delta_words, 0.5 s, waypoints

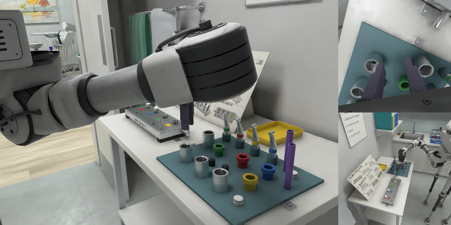R 40 277 719, 0 100 0, 38 0 93, 33. Base. Camera 370, -1 32 95, 100 5 0

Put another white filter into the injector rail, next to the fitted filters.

R right 66 down 4 near 184 tipaway 0 B500500500
